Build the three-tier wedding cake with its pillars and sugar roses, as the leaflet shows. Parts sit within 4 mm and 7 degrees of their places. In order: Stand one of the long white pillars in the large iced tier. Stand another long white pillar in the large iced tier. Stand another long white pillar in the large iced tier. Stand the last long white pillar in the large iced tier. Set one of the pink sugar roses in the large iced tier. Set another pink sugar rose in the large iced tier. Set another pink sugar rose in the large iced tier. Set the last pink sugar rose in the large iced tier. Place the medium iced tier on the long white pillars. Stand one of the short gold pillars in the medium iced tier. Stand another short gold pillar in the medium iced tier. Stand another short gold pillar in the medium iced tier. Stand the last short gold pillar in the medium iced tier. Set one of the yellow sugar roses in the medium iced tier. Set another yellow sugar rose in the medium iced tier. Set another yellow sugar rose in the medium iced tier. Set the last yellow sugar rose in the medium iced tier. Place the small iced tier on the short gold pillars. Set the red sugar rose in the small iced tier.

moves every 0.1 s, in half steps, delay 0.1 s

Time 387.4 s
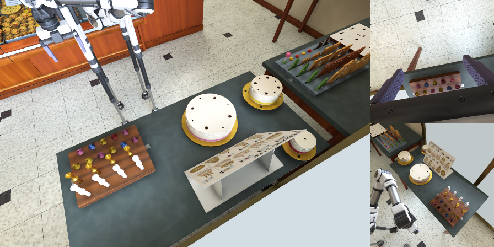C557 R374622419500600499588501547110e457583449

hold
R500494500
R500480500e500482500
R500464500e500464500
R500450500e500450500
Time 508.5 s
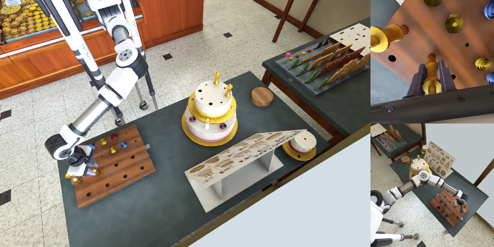C557 R399686313500600500504500600023e452605382

R502426500
R507400502
R514386507
R526384512
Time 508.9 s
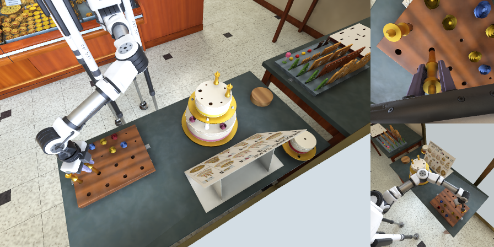C557 R400673313500600500504500600023e454598383

R540392519502500501500
R556400525
R570412532
R584422537
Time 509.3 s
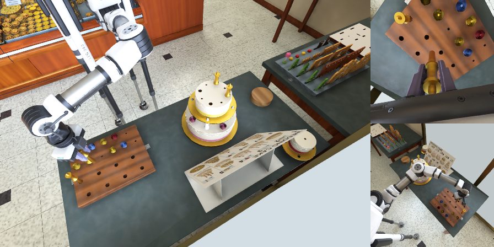C557 R407651316500600500504500600023e461586388

R591438541
R598450543
R602464546
R607472547
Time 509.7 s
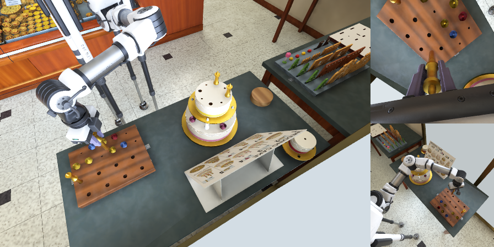C557 R425637324500600500504500600023e473579400

R607478549
R607480549
R607482549
R607484549500498500500
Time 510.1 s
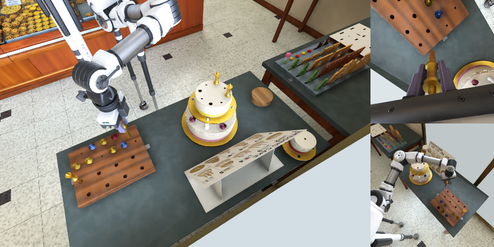C557 R447632334500600500504500600023e485576415

R607484549
R609484549500500502500
R609482549
R607482549
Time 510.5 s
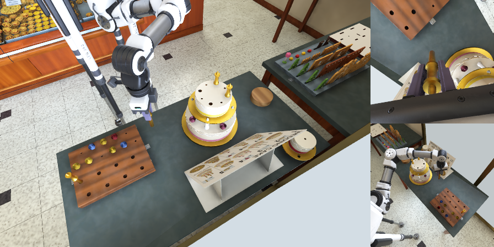C557 R469629344500600500503500600023e493576430

R607482549
R607484549
R607484549
R607484549
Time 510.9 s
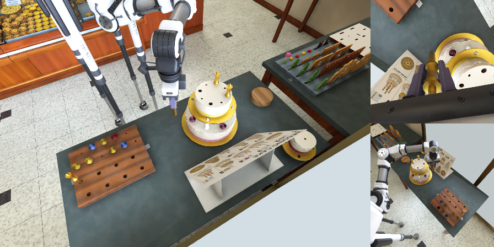C557 R493625355500600500504500600023e498577446

R607486549
R607488549
R596494546
R580502538
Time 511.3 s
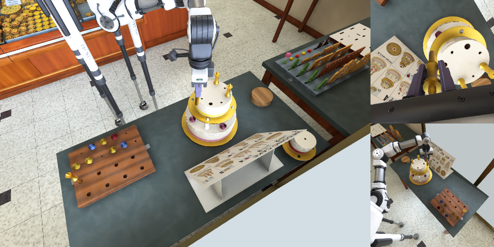C557 R513622363500600500503500600023e500577452

R551506524
R523504511
hold
hold
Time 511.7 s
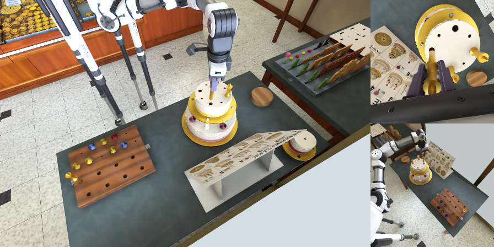C557 R525623369500600500503500600023e500578455

hold
hold
R500520500
R502538500498500499500
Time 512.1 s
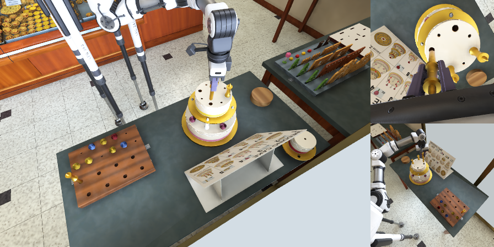C557 R524623369501600500503500600023e500578455

R502546500
R502540500
R500548498
R500560498
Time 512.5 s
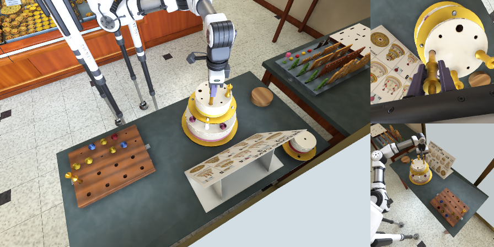C557 R525631369501600499504501600023e502582456

R500566498
R500564500
R502548500
R500532500500500500513
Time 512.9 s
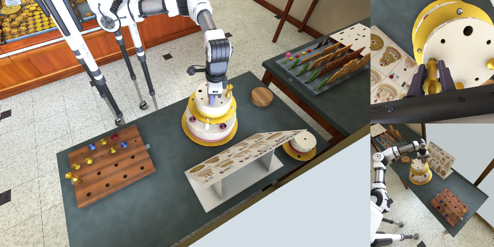C557 R525644368501600499503501600023e503588457

R500516500
R500506500
hold
hold
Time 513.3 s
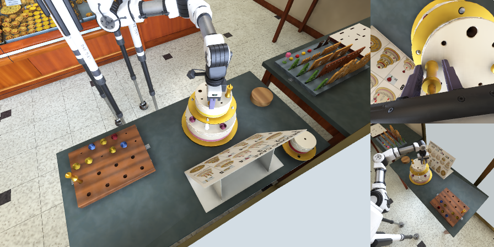C557 R525647368501600499503501600036e503590457

hold
hold
hold
hold
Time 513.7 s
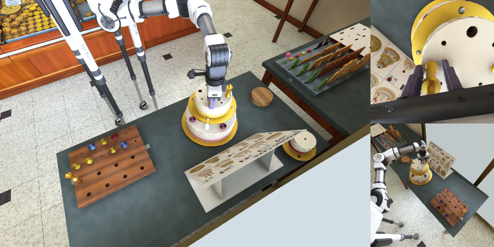C557 R525647368501600499503501600036e503590457

hold
hold
hold
hold
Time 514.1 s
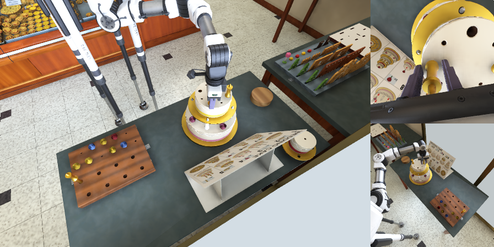C557 R525647368501600499503501600036e503590457

hold
hold
hold
hold
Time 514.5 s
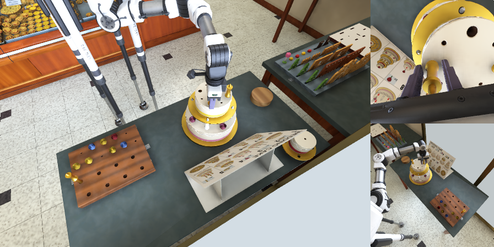C557 R525647368501600499503501600036e503590457

hold
hold
hold
hold
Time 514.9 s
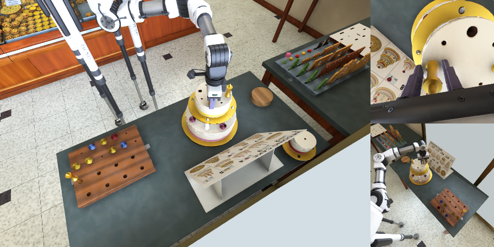C557 R525647368501600499503501600036e503590457

hold
hold
hold
R500476500
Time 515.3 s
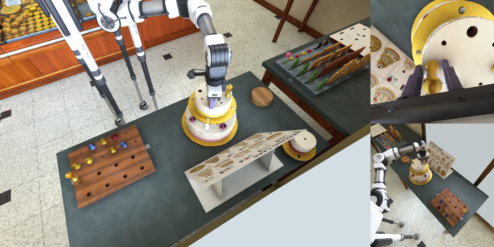C557 R525647368501600499503501600036e503590457

R500446500
R500412500
R498396499
R483390490
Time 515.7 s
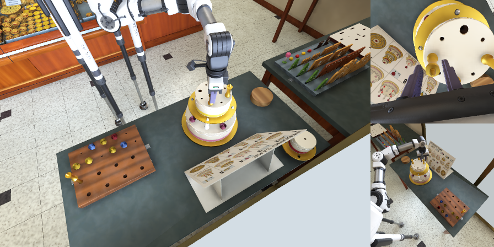C557 R525635368501600499503501600036e502585456

R462398481
R434422469
R416450461e482462471
R401476453
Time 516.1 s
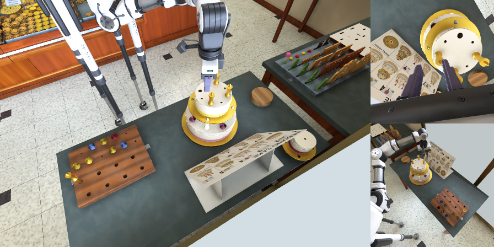C557 R515616364501600499503501600036e499575453

R397494452
R395508450
R397516452
R399522451
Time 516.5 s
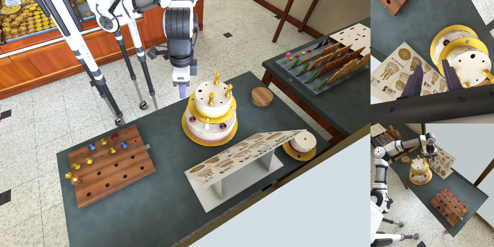C557 R494616355501600499503501600036e496571445

R397524452
R397526452
R397526452
R399526451
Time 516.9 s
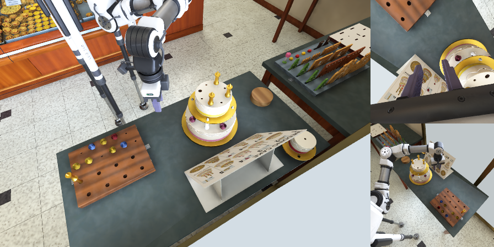C557 R471621344501600499503501600036e492572431

R397526452500500500500
R397526452
R398526454
R399526453
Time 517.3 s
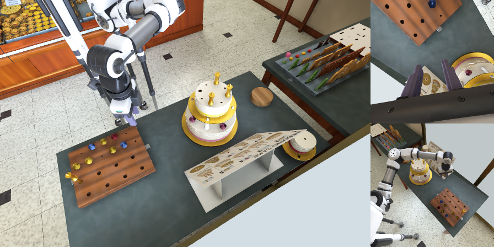C557 R453626336501600500503500600036e487573421

R398526454
R397526452
R397524452
R397526452
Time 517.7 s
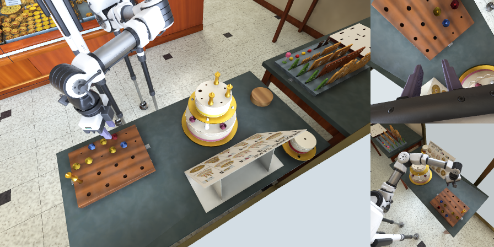C557 R432631326500600500503500600036e478575406

R398526454
R399530453
R399534453
R402540455
